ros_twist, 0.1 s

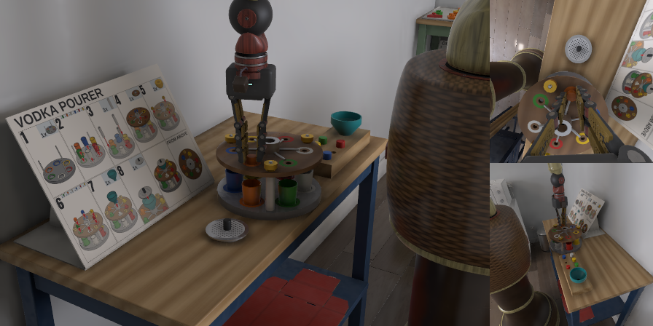R 464 98 955, -1 0 -100, 98 18 -1, 21. Camera 37 1176 1448, 35 -84 -41, -93 -38 -1

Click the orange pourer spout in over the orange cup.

twist: {linear: {x: -0.001, y: 0.004, z: 0.000}, angular: {x: 0.00, y: 0.00, z: 0.00}}
gripper: {position: 0.030}
